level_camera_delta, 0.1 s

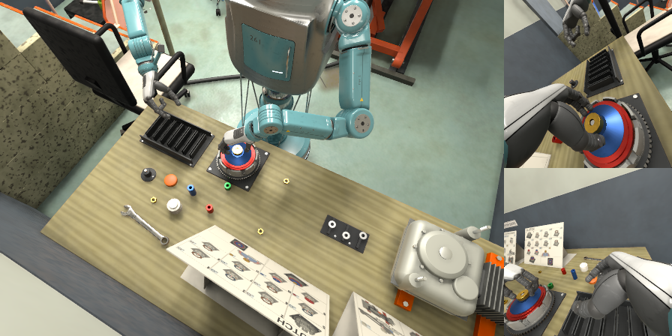R -278 801 622, 70 62 -37, -47 0 -88, 28, tips 15 17 124, 15 76 125, 6 43 74. L -58 877 506, 0 100 0, 100 0 0, 49, tips 15 -14 124, 24 -79 125, 6 -79 125. Base. Camera 977, -1 90 44, 100 1 0

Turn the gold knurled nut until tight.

Rt500500500i500499500m500500500 L500500500500491500499t500500500i500500500m499501500 B500500500
